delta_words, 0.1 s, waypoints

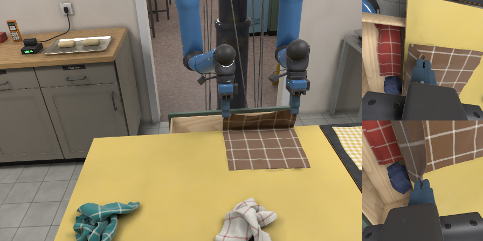R 122 656 1052, 0 98 -21, -4 -21 -98, 3. L 377 654 1043, -1 98 -20, -4 -20 -98, 2. Base. Camera 1547, -4 54 84, 100 7 0

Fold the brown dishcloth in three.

R left 1 down 21 near 25 tipaway 3 open 2 L left 1 down 22 near 27 tipaway 3 close 2 B500499500
